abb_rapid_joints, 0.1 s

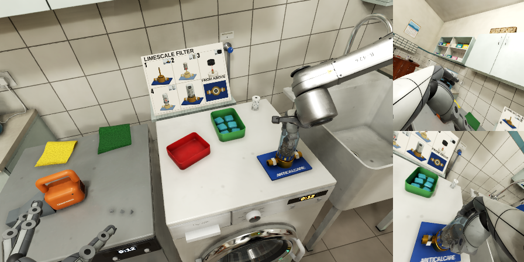R joints 121 30 -106 98 -96 70 -71, 570 40 131, 0 0 -100, 96 -29 0, 50, tips 13 16 134, 25 81 135, 7 83 135, -11 76 131. L joints -46 38 93 137 -106 49 -106, 257 571 338, 96 -7 -28, -18 -89 -41, 104, tips 9 10 133, 25 -112 135, 6 -113 135, -11 -113 131. Torso joints 639. Base. Camera 69 350 663, 75 -1 -66, -10 -99 -10
T_ROB_R: MoveAbsJ [121.5,30.2,-105.5,97.6,-95.8,70.3,-70.6], vmax, fine, tool0;
T_ROB_R: g_MoveTo 49.9;
T_ROB_R: Set_thumb [12.9,16.0,134.0];
T_ROB_R: Set_index [25.0,80.8,135.4];
T_ROB_R: Set_middle [6.6,83.3,135.2];
T_ROB_R: Set_ring [-11.4,76.2,131.1];
T_ROB_L: MoveAbsJ [-46.0,38.2,93.3,137.4,-105.8,49.4,-106.2], vmax, fine, tool0;
T_ROB_L: g_MoveTo 103.7;
T_ROB_L: Set_thumb [8.8,9.9,133.1];
T_ROB_L: Set_index [24.9,-112.5,134.8];
T_ROB_L: Set_middle [6.5,-112.5,135.3];
T_ROB_L: Set_ring [-11.4,-113.2,131.3];
Set_torso [638.9];
Set_base [0.0,0.0,0.0];

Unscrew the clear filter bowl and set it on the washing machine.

T_ROB_R: MoveAbsJ [118.5,37.4,-103.4,103.0,-101.8,57.6,-90.4], vmax, fine, tool0;
T_ROB_R: g_MoveTo 35.1;
T_ROB_R: Set_thumb [12.9,32.4,131.5];
T_ROB_R: Set_index [23.9,71.7,133.9];
T_ROB_R: Set_middle [6.6,77.9,133.8];
T_ROB_R: Set_ring [-11.2,74.2,130.5];
T_ROB_L: MoveAbsJ [-46.1,38.3,93.3,137.4,-105.9,49.5,-106.1], vmax, fine, tool0;
